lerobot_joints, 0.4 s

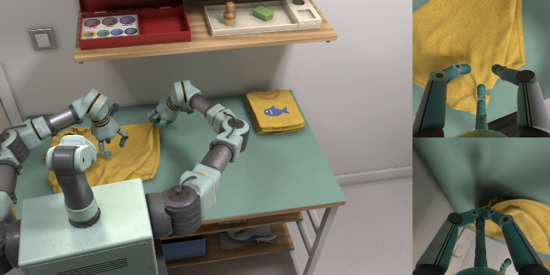R joints 77 43 -78 71 -107 68 35, 676 -249 865, 37 40 -84, -84 52 -13, 1, tips 0 -6 147, 2 7 147, -11 4 141. L joints 83 5 -79 82 -142 110 -56, 547 -67 904, 16 -12 -98, -9 -99 10, 44, tips 0 31 147, 26 -15 146, -26 -15 147. Torso joints 314. Base. Camera -563 -117 1993, 69 -19 -70, -25 -97 1
{"right_j1.pos": 76.5, "right_j2.pos": 42.7, "right_j3.pos": -78.3, "right_j4.pos": 71.2, "right_j5.pos": -106.9, "right_j6.pos": 68.0, "right_j7.pos": 35.0, "right_grip.pos": 0, "right_thumb_x.pos": 0.0, "right_thumb_y.pos": -5.8, "right_thumb_z.pos": 147.0, "right_index_x.pos": 2.3, "right_index_y.pos": 7.3, "right_index_z.pos": 147.1, "right_middle_x.pos": -10.9, "right_middle_y.pos": 3.9, "right_middle_z.pos": 141.1, "left_j1.pos": 82.6, "left_j2.pos": 5.2, "left_j3.pos": -78.5, "left_j4.pos": 81.7, "left_j5.pos": -141.7, "left_j6.pos": 110.1, "left_j7.pos": -55.8, "left_grip.pos": 31, "left_thumb_x.pos": 0.0, "left_thumb_y.pos": 30.5, "left_thumb_z.pos": 146.8, "left_index_x.pos": 26.2, "left_index_y.pos": -14.9, "left_index_z.pos": 146.4, "left_middle_x.pos": -26.0, "left_middle_y.pos": -14.8, "left_middle_z.pos": 146.7, "t1.pos": 314.1, "forward.pos": 0.0, "left.pos": 0.0, "turn_left.pos": 0.0}

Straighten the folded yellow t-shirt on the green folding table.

{"right_j1.pos": 76.5, "right_j2.pos": 42.7, "right_j3.pos": -78.3, "right_j4.pos": 71.2, "right_j5.pos": -106.9, "right_j6.pos": 68.0, "right_j7.pos": 35.0, "right_grip.pos": 17, "right_thumb_x.pos": 0.0, "right_thumb_y.pos": 20.5, "right_thumb_z.pos": 128.8, "right_index_x.pos": -27.3, "right_index_y.pos": -15.8, "right_index_z.pos": 118.2, "right_middle_x.pos": 7.3, "right_middle_y.pos": -3.9, "right_middle_z.pos": 129.3, "left_j1.pos": 79.4, "left_j2.pos": -5.2, "left_j3.pos": -78.6, "left_j4.pos": 75.1, "left_j5.pos": -142.2, "left_j6.pos": 112.3, "left_j7.pos": -43.4, "left_grip.pos": 31, "left_thumb_x.pos": 0.0, "left_thumb_y.pos": 30.9, "left_thumb_z.pos": 146.8, "left_index_x.pos": 25.9, "left_index_y.pos": -15.2, "left_index_z.pos": 146.4, "left_middle_x.pos": -26.4, "left_middle_y.pos": -14.9, "left_middle_z.pos": 146.8, "t1.pos": 314.0, "forward.pos": 0.0, "left.pos": 0.0, "turn_left.pos": 0.0}
